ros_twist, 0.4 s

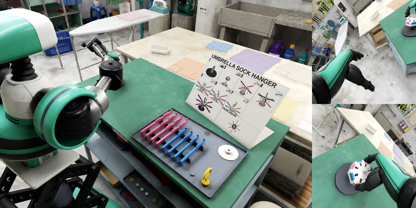R 600 186 958, 2 -1 -100, 100 3 2, 80, tips 15 0 125, 24 94 125, 6 95 125, -10 43 56, -22 42 51. L 397 563 1131, 0 0 -100, -100 0 0, 96, tips 15 12 123, 21 -106 124, 4 -106 125, -13 -107 122, -28 -104 102. Base. Camera -218 -692 1578, 66 44 -61, 56 -83 0

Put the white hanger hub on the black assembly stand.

right_twist: {linear: {x: 0.000, y: 0.000, z: -0.004}, angular: {x: 0.00, y: 0.00, z: 0.00}}
right_gripper: {position: 0.065}
right_thumb: {thumb_x: -0.003, thumb_y: -0.052, thumb_z: 0.013}
right_index: {index_x: 0.001, index_y: 0.028, index_z: 0.002}
right_middle: {middle_x: 0.001, middle_y: 0.027, middle_z: 0.006}
right_ring: {ring_x: 0.000, ring_y: 0.000, ring_z: 0.000}
right_little: {little_x: 0.000, little_y: 0.000, little_z: 0.000}
left_twist: {linear: {x: 0.000, y: 0.000, z: 0.000}, angular: {x: 0.00, y: 0.00, z: 0.00}}
left_gripper: {position: 0.096}
left_thumb: {thumb_x: 0.000, thumb_y: 0.000, thumb_z: 0.000}
left_index: {index_x: 0.000, index_y: 0.000, index_z: 0.000}
left_middle: {middle_x: 0.000, middle_y: 0.000, middle_z: 0.000}
left_ring: {ring_x: 0.000, ring_y: 0.000, ring_z: 0.000}
left_little: {little_x: 0.000, little_y: 0.000, little_z: 0.000}
cmd_vel: {linear: {x: 0.000, y: 0.000}, angular: {z: 0.000}}
